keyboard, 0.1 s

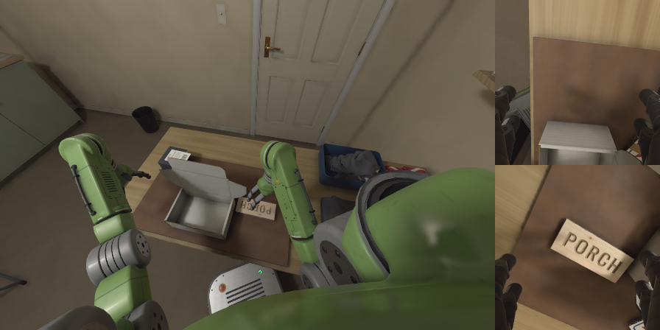R 82 593 278, 0 100 0, -94 0 -33, 126, tips 18 -74 147, 18 74 147, -18 74 147, -18 -74 147. L -449 593 303, 0 100 0, 14 0 99, 126, tips 18 74 147, 18 -74 147, -18 -74 147, -18 74 147. Base. Camera 1540, 0 81 59, 100 0 0

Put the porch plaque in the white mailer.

R> d3 f11 w7 q4 l2 thumb 0 2 0 index 0 -2 0 middle 0 -2 0 ring 0 2 0
